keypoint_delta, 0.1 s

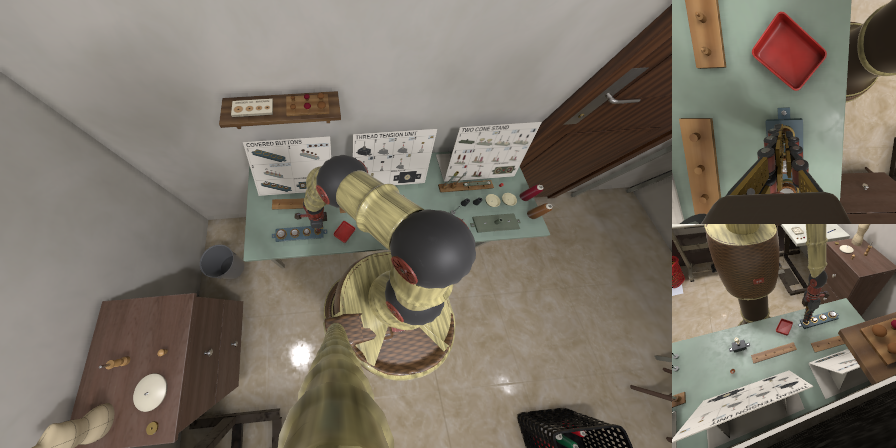R -84 1067 388, 0 100 1, 9 0 -100, 1. Base. Camera 1128, 0 93 36, 100 0 0

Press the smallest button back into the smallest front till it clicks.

R500511499500500495500500504 B500500500
